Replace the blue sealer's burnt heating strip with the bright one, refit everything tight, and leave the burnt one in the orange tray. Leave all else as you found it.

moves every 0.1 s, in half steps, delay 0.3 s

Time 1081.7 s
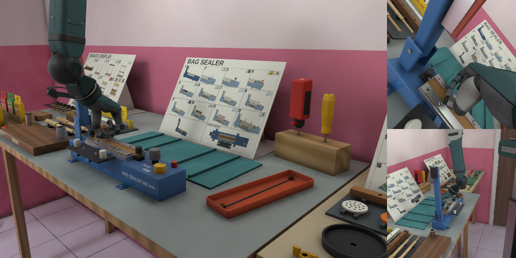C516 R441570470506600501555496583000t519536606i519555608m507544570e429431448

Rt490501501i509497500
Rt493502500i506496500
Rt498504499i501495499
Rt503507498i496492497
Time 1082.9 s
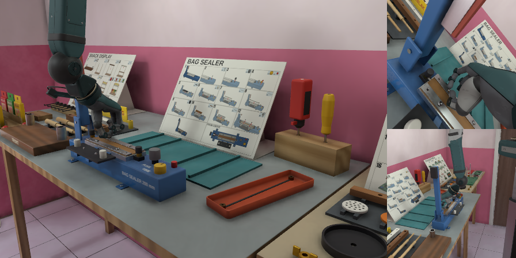C516 R442570470506600501555496583000t512538606i524554609m507544570e429430448

hold
Ri499494496
Rt503499500i499501499
Rt503498499i499504499
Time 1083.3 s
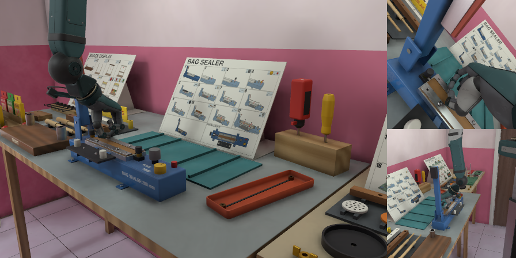C516 R442570470506600501555496583000t516537606i520555609m507544570e429431448

Rt502497500i499505499
Rt498497500i502504500
Rt493499500i505501500
Rt490501500i509497500
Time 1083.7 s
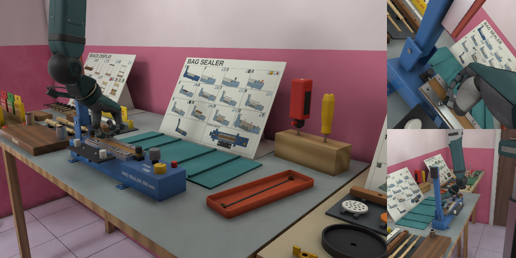C516 R441570470506600501555496583000t519536605i519556608m507544570e429431448

Rt490502500
Rt496503500i503495500
Rt502506499i498493498
Rt506508498i495491497
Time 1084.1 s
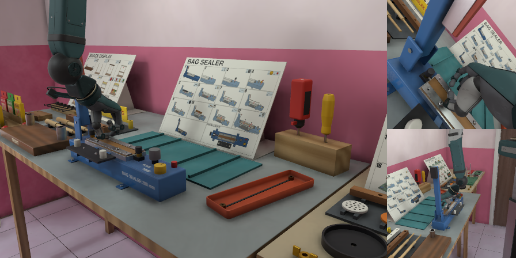C516 R441570470506600501555496583002t514534605i523559608m507544570e429431448

Rt507506498
Rt506505499
Rt506505498
Ri497494496
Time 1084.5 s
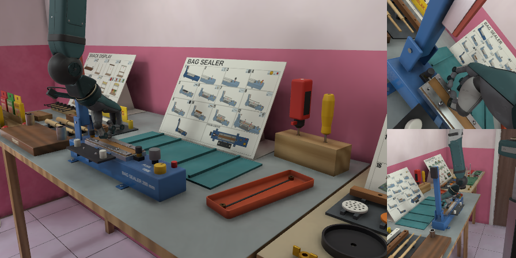C516 R441570470506600501555496583000t511538605i526553607m507544570e429431448

Rt505506497i496494496
Rt506506497
Rt506506496i496494496
Rt506507496
